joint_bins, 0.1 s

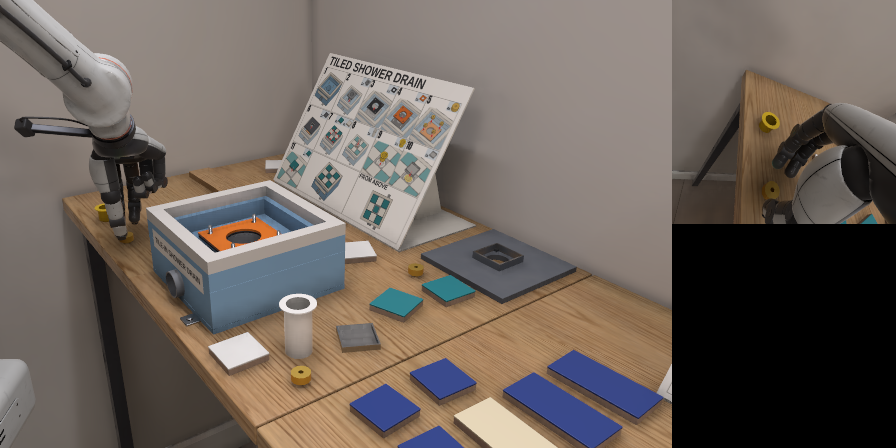R joints 26 3 130 47 27 -84, 540 -134 41, 1 0 -100, 100 10 1, 40, tips 22 35 177, 34 97 178, 9 97 178, -14 57 94, -30 56 85. Torso joints 458. Base. Camera -486 -464 492, 91 -4 -41, -3 -100 1

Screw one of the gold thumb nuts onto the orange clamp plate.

128 131 129 136 126 120 74 128 128 128 128 128 128 128 128 128 128 128 128 128 128 128 128 128 128 128
